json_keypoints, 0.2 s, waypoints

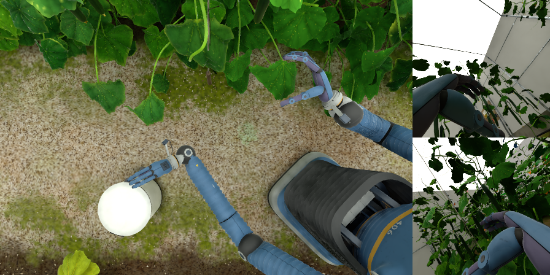R 674 -82 848, 73 69 1, 66 -70 29, 116, tips 15 -27 139, 23 111 142, 6 111 142, -11 111 137. L 820 533 491, 26 94 -21, -6 -20 -98, 90, tips 15 11 144, 23 -94 142, 6 -94 142, -11 -95 137. Camera 700 228 1722, 3 -2 -100, -71 -71 0
{"right": {"points": [587.3, -165.1, 847.0, 629.6, -35.1, 827.9, 719.0, -129.8, 867.7], "thumb": [15.0, -27.0, 138.7], "index": [23.0, 110.7, 142.2], "middle": [6.0, 111.0, 142.1], "ring": [-10.5, 111.5, 137.5]}, "left": {"points": [788.8, 420.0, 515.7, 817.3, 521.9, 436.6, 823.4, 544.2, 544.5], "thumb": [15.1, 11.5, 143.8], "index": [23.2, -94.1, 142.3], "middle": [6.0, -93.9, 142.2], "ring": [-10.7, -94.8, 137.3]}}

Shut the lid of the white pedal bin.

{"done": true}
